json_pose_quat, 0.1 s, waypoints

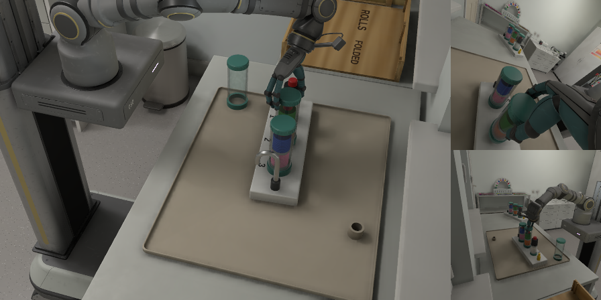R 543 28 171, 16 -16 -98, -64 -77 2, 64, tips 12 1 104, 20 78 105, 6 78 105. Base. Camera 680 -951 969, -20 68 -70, 96 28 0
{"arm": {"position": [0.543, 0.028, 0.171], "rotation": [0.047, 0.934, -0.339, 0.100], "gripper": 0.064, "thumb": [0.012, 0.001, 0.104], "index": [0.020, 0.078, 0.105], "middle": [0.006, 0.078, 0.105]}, "base": [0.000, 0.000, 0.000]}

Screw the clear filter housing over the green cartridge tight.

{"arm": {"position": [0.543, 0.028, 0.175], "rotation": [0.041, 0.943, -0.315, 0.099], "gripper": 0.070, "thumb": [0.012, -0.001, 0.104], "index": [0.020, 0.080, 0.105], "middle": [0.005, 0.080, 0.105]}}
